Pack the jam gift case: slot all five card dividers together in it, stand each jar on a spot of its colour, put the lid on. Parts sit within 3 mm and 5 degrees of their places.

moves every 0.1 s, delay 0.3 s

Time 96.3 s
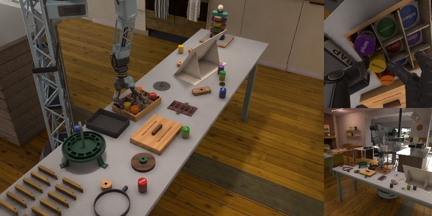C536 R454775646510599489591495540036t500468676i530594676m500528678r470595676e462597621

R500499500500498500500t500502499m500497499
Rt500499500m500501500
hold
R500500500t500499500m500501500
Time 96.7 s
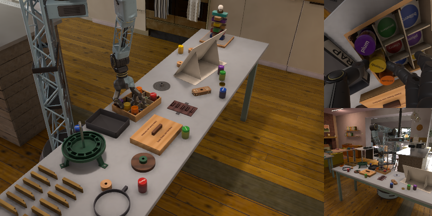C536 R454775646510599490591495541036t500468676i530594676m500528678r470595676e461597620

R500499500t500499500
R500491500500501500500t500497500m500503500
R501483498500502500500t500493500i500510495m500507500r500510495
R503480484499502500500t500491500i500519489m500509500r500519489
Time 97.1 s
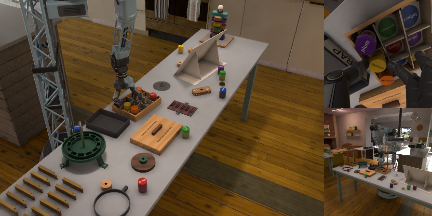C536 R454775646510599490591495542040t500467676i530594676m500530678r470595676e462596621

R506483468499502500500t500494500i500520489r500520488
R509489451500503500500i500519487r500518488e481479488
R511495440500505500500i500512491r500511492e478485484
R512498435499507499500i500508493r500508494e481490485
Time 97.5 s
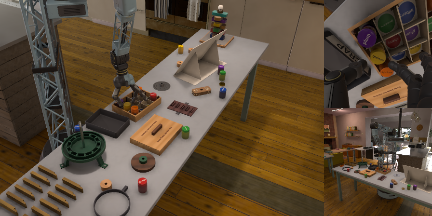C536 R455768640510599488592495539055t500459676i530610668m500538679r470611667e460588621

R513498434498508499500i500505496r500505496e485493489
R513499435498508499500e487497490
R512500435498508500500e492502493
R512500435498508500500
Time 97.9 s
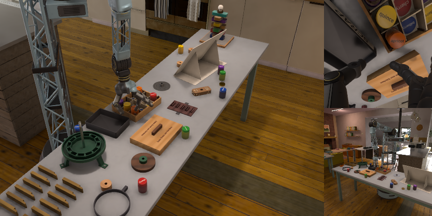C536 R460766618510599487594495533057t500459676i530622659m500539679r470623659e453583616

R513500436497508499500
R513500436497508499500
R512499435498508499500
R512499435498508500500
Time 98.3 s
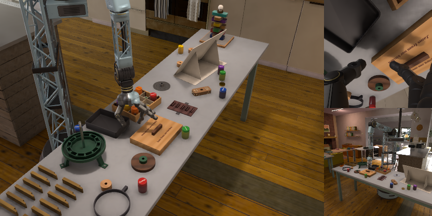C536 R465766591508598484597495522057t500459676i530625657m500539679r470625657e450583613

R512500435497508500500
R514500436497508500500
R513500435497508499500
R513500435497507499500
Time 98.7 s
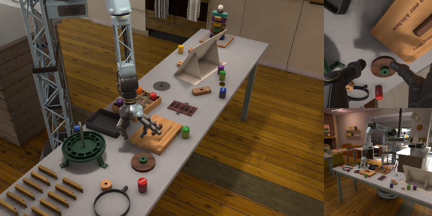C536 R471766561507598480599495509057t500459676i530624657m500539679r470625657e451590612

R512500435497507500500e507538500
R513500437498507500500e505541501
R513501439498507500500
R510503445497505500500
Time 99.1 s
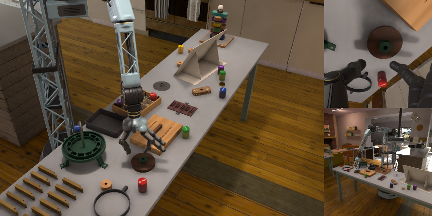C536 R476766534504597477600495498057t500459676i530624657m500539679r470625657e453603611

R508506451498504499500
R507506461498502499500
R504507471
R503505483
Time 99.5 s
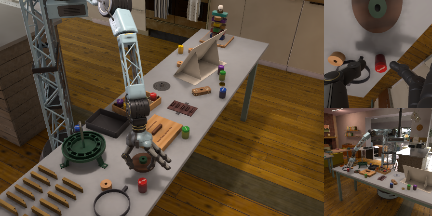C536 R481767511502597475599495490057t500459676i530624657m500539679r470625657e451622610

R501503493
hold
hold
hold
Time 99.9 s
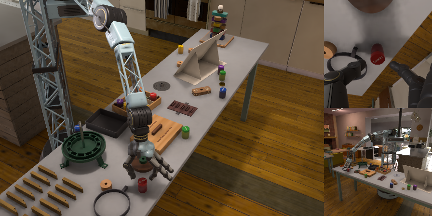C536 R483769503502597474599495490057t500459676i530624657m500539679r470625657e446633608

hold
hold
R499500500
hold
hold
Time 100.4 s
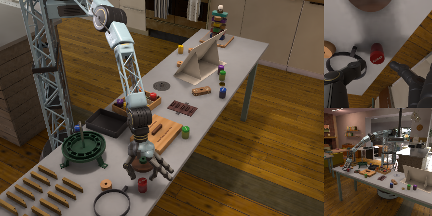C536 R483769503502596474599495490057t500459676i530624657m500539679r470625657e446633607

hold
R501506499t500502500m500497499
R501512497t500505500m500494499
R500518498
R500517499t500505500m500495500
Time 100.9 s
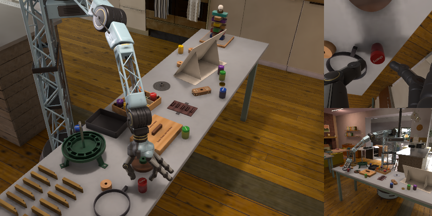C536 R483769503502596474599495490057t500459676i530624657m500539679r470625657e446633607

R500512500t500505500m500496500
R500506500t500505500m500496500
R500502500500500500500t500505500m500496500
Rt500499500m500496500
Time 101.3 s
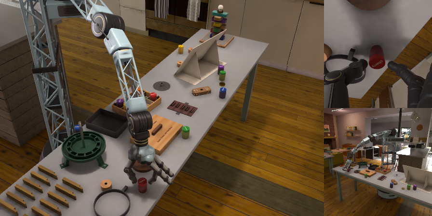C536 R483775502502597474599495490047t500463676i530624657m500534678r470625657e443643608

Rt500501500m500500501
Rt500503499i500499501m500495499r500499501
Rt500505499i500495504m500494498r500495504
R500498500t500503499i500493506m500496498r500493506
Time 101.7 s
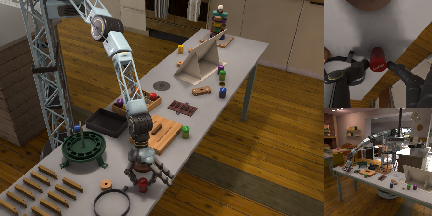C536 R483777502502597474599495490040t500467676i530624657m500530678r470625657e442645608

R500491500t500504499i500494505m500495499r500493505
R500480500i500493505r500493506
R500465500t500505499i500494504m500494499r500493505
R499454502i500493505m500493498r500492506
R499453512t500506499i500492505m500491498r500496503e520438505
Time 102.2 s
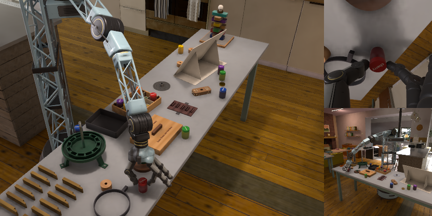C536 R483776502502596474599495490038t500468676i530618662m500529678r470618662e442643608

R497460524t500507498i500492505m500490497r500501500e524438514
R496467534i500492505m500489497r500502499
R495477544t500507498i500492505
R493487553t500508498i500493504m500489497r500497502
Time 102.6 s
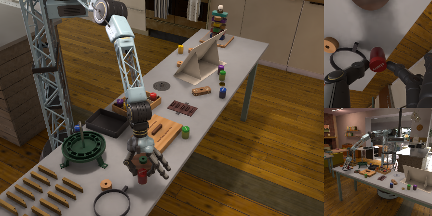C536 R483758505503596473599494490037t500468676i530609669m500528678r470608670e451616609

R492496560r500498501
R493499564
R492501567i500498501r500498501
R492501567r500496502
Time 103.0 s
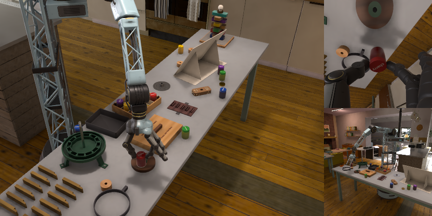C536 R480750523503596473599494490037t500469675i530600675m500528678r470608670e457595616

R492501567
R492502567i500499500r500496502
R492502566r500496502
R492502566
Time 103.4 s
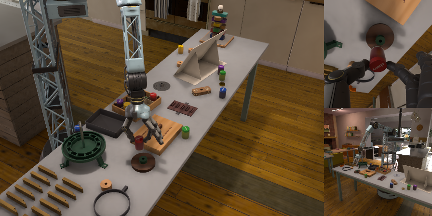C536 R477751547503596473599494490036t500469675i530598675m500528678r470605672e459584622

R492502566i500498501r500496502
R492502566e508488515
R491502566e508491514
R492501566r500497501e509493515
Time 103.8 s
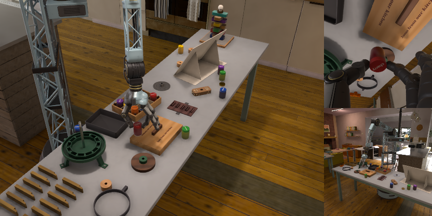C536 R473752577503596473599494490036t500469675i530597676m500528678r470600674e463574630

R492502567e511495517
R492502566e512499517
R492502566r500498500e514502519
R492502565e515504520
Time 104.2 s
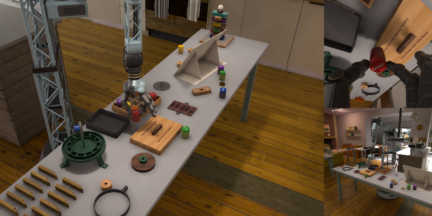C536 R470752604503596473599494490036t500469675i530595677m500528678r470597676e466571636

R492503566e517507522
R492504566e518510523
R492508560e519515522
R493512552e518520519
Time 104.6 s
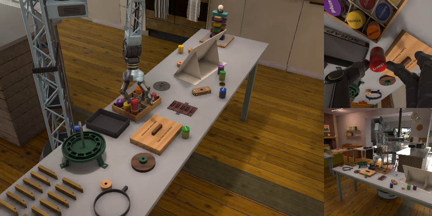C536 R467753628503596473599494490036t500469675i530595677m500528678r470594676e470571641

R495515536e514522513
R498516522e509522506
R499511509
hold
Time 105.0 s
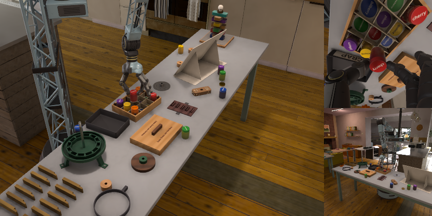C536 R463757655502596474599495490036t500469675i530595677m500528678r470594676e479579652

hold
hold
R499508500
R499517499
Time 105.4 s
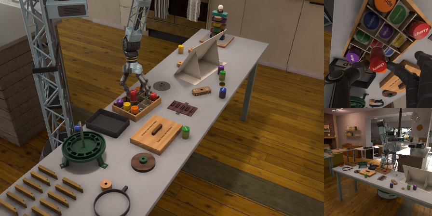C536 R463761658502596474599495490036t500469675i530595677m500528678r470594676e480583652

R499526499
R500529499e504530495
R500525500e502528495
R500516500e501518497
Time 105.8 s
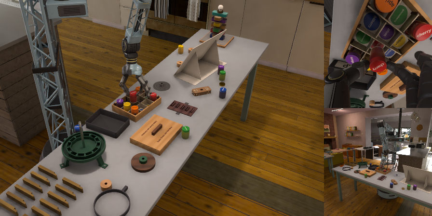C536 R462765658502597474599495489036t500469675i530595677m500528678r470594676e481587651

R500507500e500508498
Re500503500
hold
hold
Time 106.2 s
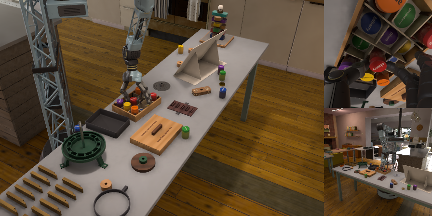C536 R463775658502596474599495489036t500469675i530595677m500528678r470594676e482597650

R500500501500499500500t500506499m500491498
R500500501500498500500t500502499m500497499
Rt500499500m500501500
hold
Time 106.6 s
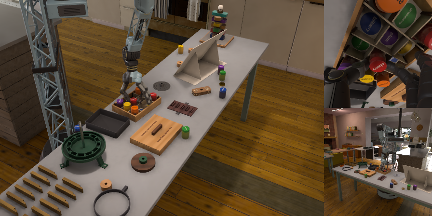C536 R463775658502596474599495490036t500469676i530595677m500528678r470594676e482598650

Rt500499500m500501500
R500498500t500499500m500501500
R500490500500501500500t500497500i500504498m500504500r500504498
R502482498500502500500t500493500i500512493m500507500r500512494e497480500
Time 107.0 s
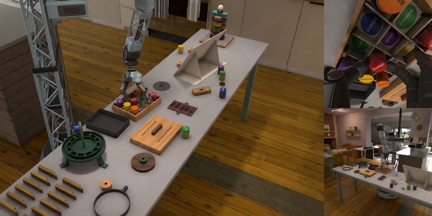C536 R463775658503596474599495491039t500467676i530595677m500530678r470594676e482598650

R513479488t500492500i500517491m500508500r500516491e495474500
R525482477501500500500i500519488r500520488
R537488467503497500500i500516489
R542493462504496500500i500511491r500510494
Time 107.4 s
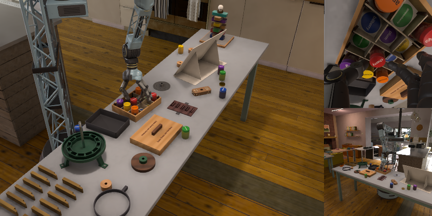C536 R463770657503596474599495490048t500463676i530602673m500535678r470601673e482594650

R545497460505495500500i500508493r500508494
R545498460505495499500i500505496r500506495
R545500460506495499500
R544500460506495500500r500505496
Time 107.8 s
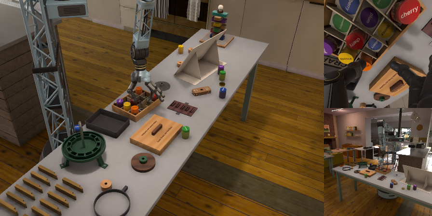C536 R478766644503597478600495493057t500459676i530620661m500539678r470620661e480584651

R544500460505495500500
R545500461505495499500r500503497
R544500460505495499500
R544500459505494500500e504522498
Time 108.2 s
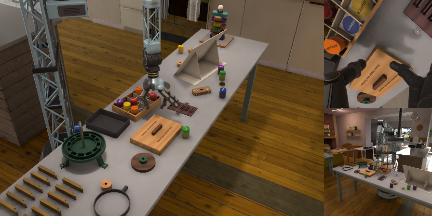C536 R497766628505599487600496501057t500459676i530625657m500539678r470623659e481583653

R544501460505494500500e504527497
R545502461505495500500
R543504462504496499500
R539505464503497499500
